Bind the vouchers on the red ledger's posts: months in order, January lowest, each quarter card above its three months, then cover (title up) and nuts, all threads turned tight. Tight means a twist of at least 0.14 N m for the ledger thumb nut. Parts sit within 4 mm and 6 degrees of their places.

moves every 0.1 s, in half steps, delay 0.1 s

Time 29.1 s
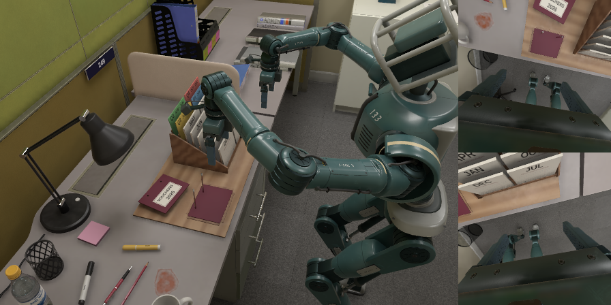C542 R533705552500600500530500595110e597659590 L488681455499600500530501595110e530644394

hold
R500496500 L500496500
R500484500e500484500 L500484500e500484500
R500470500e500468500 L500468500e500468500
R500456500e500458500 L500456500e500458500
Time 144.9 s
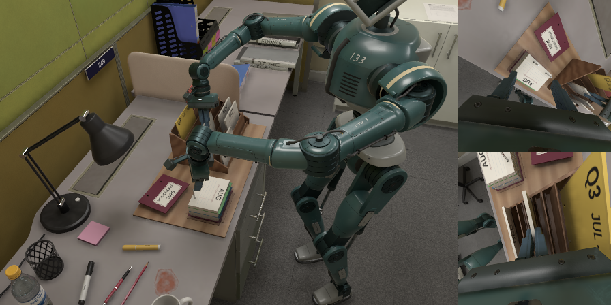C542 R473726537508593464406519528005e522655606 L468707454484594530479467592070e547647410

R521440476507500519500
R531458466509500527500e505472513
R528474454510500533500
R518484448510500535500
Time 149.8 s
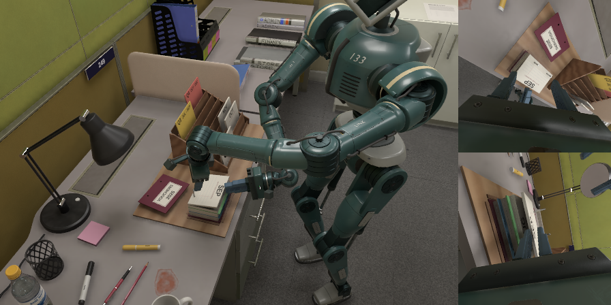C542 R493739471402519495481402504013e530688534 L468707453484594530479467592070e547647410

R481468558491500471500e443460580
R471474560490500465500e451458588
R467476559489502464500
R467476557489502464500
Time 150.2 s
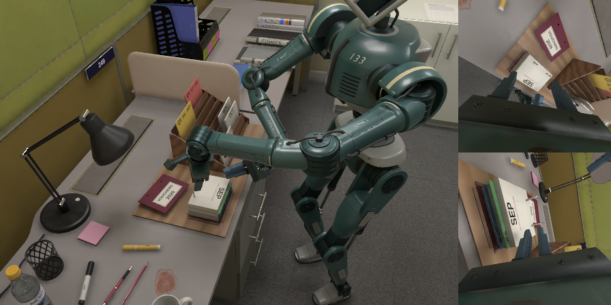C542 R491732482408538493461408510013e519681551 L468707453484594530479467592070e547647410

R467476557489500464500
R467474559490500465500
R465474560490500465500e491450589
R463474558490500465500e496446585
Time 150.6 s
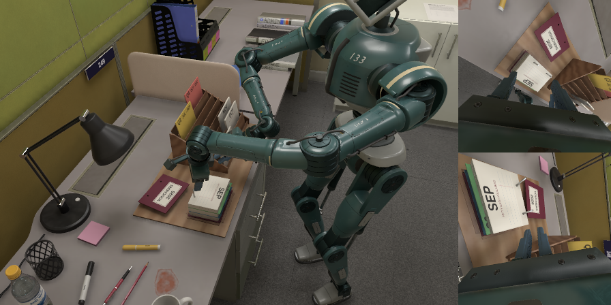C542 R484727495421561490438423517013e514672571 L468707454484594530479467592070e547647410

R463474558489500464500
R463474560489502464500
R461474561489502464500
R459472561489500464500
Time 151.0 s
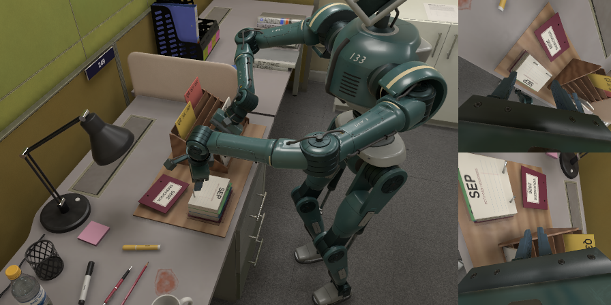C542 R476721508440579485420444523013e515661589 L468707453484594530479467592070e547647410

R457470562489500464500
R459472559489500464500
R457472562489500464500
R457470562489500464500
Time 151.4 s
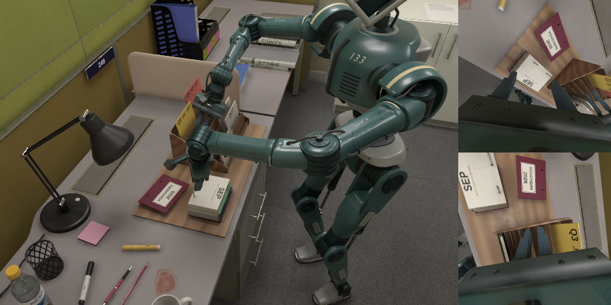C542 R467715521463590478409469527013e518653600 L468707454484594530479467592070e547647410

R457470562489500464500
R457470560489500464500
R460474557490500465500
R464480554491500469500
